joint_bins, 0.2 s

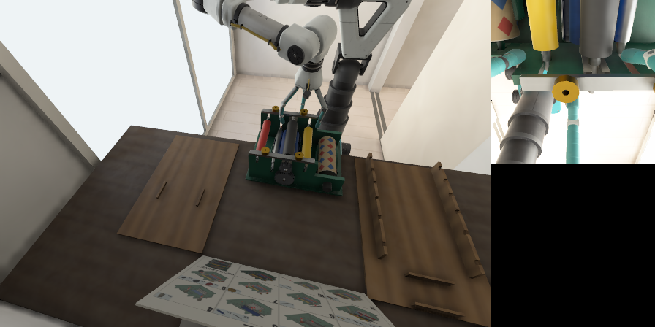R joints 105 57 -109 122 -83 83 3, 363 -186 110, -13 0 -99, -50 -86 7, 87, tips 0 -69 200, 60 35 200, -9 5 199. Torso joints 316. Base. Camera 1041 -221 644, -61 -17 -77, -22 97 -4

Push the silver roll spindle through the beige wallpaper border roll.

128 128 128 128 128 128 128 127 128 128 128 128 128 128 128 128 128 128 128 128 128
